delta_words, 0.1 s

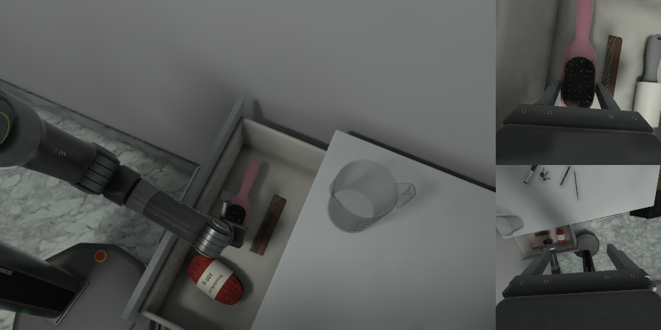R -22 453 -103, 0 100 0, -52 0 -85, 110. L -38 1147 308, 16 91 38, 94 -2 -34, 69. Camera 1219, 1 92 39, 100 -1 0

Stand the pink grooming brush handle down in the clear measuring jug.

R right 0 L right 14 up 49 away 5 tipnear 3 ccw 4 tipright 4 close 9
